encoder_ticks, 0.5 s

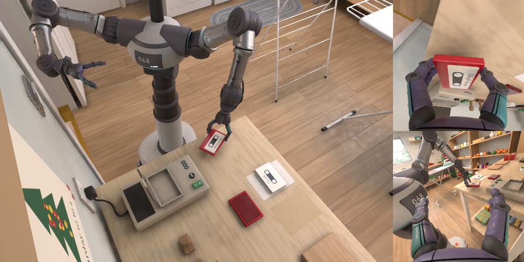R joints 145 57 27 112 28 -62 -14, 288 -109 1091, -10 99 -7, 99 9 -14, 83, tips 0 -50 96, 8 49 97, -8 49 97. L joints 161 39 -22 121 -32 -14 -116, 300 323 905, 35 -12 -93, 30 95 -1, 59, tips 0 35 97, 8 -35 97, -8 -35 97. Torso joints 293. Camera 865 380 1707, -57 -14 -81, -25 97 1
3692,2699,2350,3317,2366,1348,1889,83,0,-50,96,8,49,97,-8,49,97,3884,2487,1798,3426,1683,1889,725,59,0,35,97,8,-35,97,-8,-35,97,293

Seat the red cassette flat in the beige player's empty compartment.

3692,2700,2350,3317,2366,1348,1888,83,0,-50,96,8,49,97,-8,49,97,3912,2476,1798,3427,1692,1863,732,44,0,14,95,8,-20,97,-8,-18,97,293
